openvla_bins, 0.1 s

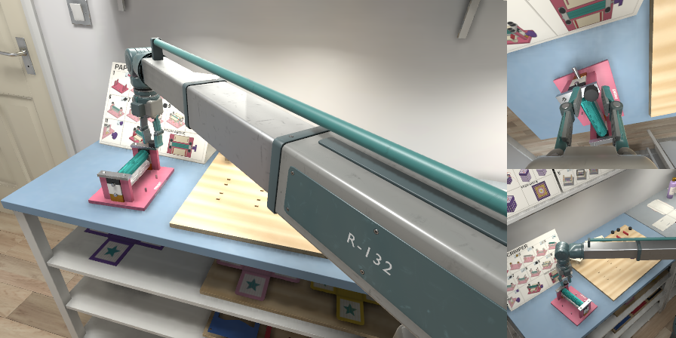R -304 -87 911, -5 85 52, 88 28 -38, 34. Base. Camera 529, 5 -85 -52

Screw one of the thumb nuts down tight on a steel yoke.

128 128 128 130 94 107 90 128 128 128
